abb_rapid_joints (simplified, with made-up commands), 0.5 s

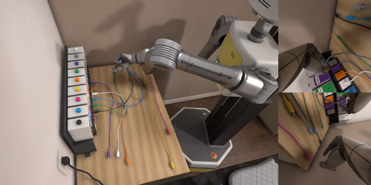R joints 4 12 -21 128 -28 -91 -12, 516 -317 82, 16 -65 -74, 97 24 0, 11, tips 15 31 134, 16 70 136, 7 47 80, -11 44 71. L joints 107 14 -126 95 25 -57 61, 706 -103 154, 73 44 -52, -44 89 14, 0, tips 17 -39 135, 17 -63 136, 7 -49 67, -11 -47 60. Torso joints 644. Base. Camera 568 691 966, -2 -61 -79, -100 -3 4
T_ROB_R: MoveAbsJ [4.2,12.2,-21.1,127.7,-28.3,-90.8,-12.1], v10, fine, tool0;
T_ROB_R: g_MoveTo 11.3;
T_ROB_R: Set_thumb [15.4,31.3,134.3];
T_ROB_R: Set_index [16.3,70.3,135.6];
T_ROB_R: Set_middle [6.7,47.2,79.8];
T_ROB_R: Set_ring [-10.7,43.6,70.8];
T_ROB_L: MoveAbsJ [106.8,14.1,-125.9,95.3,25.0,-57.0,61.4], v10, fine, tool0;
T_ROB_L: g_MoveTo 0.4;
T_ROB_L: Set_thumb [16.6,-39.1,134.6];
T_ROB_L: Set_index [17.0,-62.6,135.5];
T_ROB_L: Set_middle [7.3,-48.8,67.2];
T_ROB_L: Set_ring [-10.6,-46.9,60.2];
Set_torso [644.5];
Set_base [0.0,0.0,0.0];

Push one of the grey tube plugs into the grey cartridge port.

T_ROB_R: MoveAbsJ [4.1,12.2,-21.2,127.7,-28.3,-90.6,-12.0], v10, fine, tool0;
T_ROB_R: Set_thumb [15.2,31.4,134.3];
T_ROB_R: Set_index [15.9,70.5,135.6];
T_ROB_R: Set_middle [6.6,47.4,80.0];
T_ROB_R: Set_ring [-11.2,43.5,70.7];
T_ROB_L: MoveAbsJ [90.7,10.5,-121.3,67.8,13.6,-36.0,49.5], v300, fine, tool0;
T_ROB_L: g_MoveTo 0.0;
T_ROB_L: Set_thumb [20.6,-68.2,122.0];
T_ROB_L: Set_index [22.6,-34.1,122.2];
T_ROB_L: Set_middle [7.2,-48.2,67.5];
T_ROB_L: Set_ring [-10.6,-46.3,60.3];
Set_base [-0.1,0.0,0.0];
